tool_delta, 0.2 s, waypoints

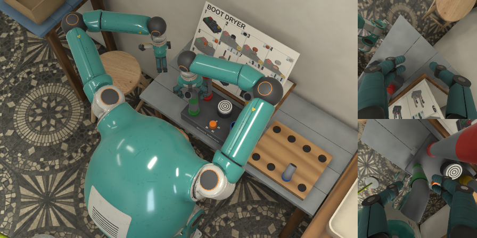R -35 1505 853, 3 100 1, 100 -3 4, 59, tips 0 -38 145, 12 37 146, -12 39 146. L -153 1549 1034, 1 100 -1, -2 1 100, 50, tips 0 34 145, 12 -33 146, -12 -33 147. Base. Camera 1701, -5 89 44, 100 6 0

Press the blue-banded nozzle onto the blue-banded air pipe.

R500500484500500500503t500498500i500502500m500501501 L500500500500500500501t500501500i500500500m500500500 B500500500
